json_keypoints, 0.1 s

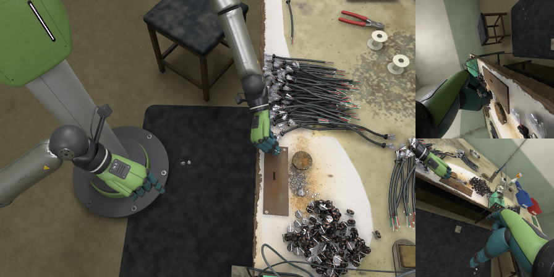R 539 0 230, 0 0 -100, 89 46 0, 72, tips 15 -12 123, 15 105 124, 6 44 75, -10 40 66, -22 39 60. L 670 389 47, 78 22 -58, -27 96 1, 0, tips 15 -41 124, 16 -54 126, 6 -44 66, -10 -41 59, -21 -41 53. Camera 877 -27 1031, -35 26 -90, 67 74 -5
{"right": {"points": [539.2, -0.4, 350.0, 498.4, -21.7, 230.0, 579.9, 20.9, 230.0], "thumb": [15.1, -12.3, 123.0], "index": [15.5, 105.5, 123.8], "middle": [5.9, 43.8, 74.7], "ring": [-10.2, 40.2, 66.4], "little": [-21.7, 39.0, 60.1]}, "left": {"points": [575.4, 362.3, 116.6, 666.8, 398.5, 47.1, 672.2, 379.3, 47.0], "thumb": [14.9, -41.1, 124.2], "index": [16.3, -53.9, 125.7], "middle": [6.4, -44.0, 66.2], "ring": [-9.8, -40.9, 59.4], "little": [-21.5, -41.0, 53.4]}}

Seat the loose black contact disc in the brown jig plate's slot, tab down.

{"right": {"points": [542.2, -0.2, 349.5, 500.7, -19.3, 229.7, 581.0, 22.2, 229.3], "thumb": [15.0, -9.7, 123.5], "index": [15.4, 103.1, 124.4], "middle": [5.8, 43.1, 75.3], "ring": [-10.2, 40.3, 66.7], "little": [-21.4, 39.0, 60.1]}, "left": {"points": [575.5, 361.5, 120.3, 667.1, 397.5, 51.0, 672.5, 378.2, 51.0], "thumb": [15.1, -47.6, 122.9], "index": [17.2, -47.8, 123.8], "middle": [6.4, -43.9, 66.0], "ring": [-9.9, -41.0, 59.3], "little": [-21.1, -41.0, 53.3]}}
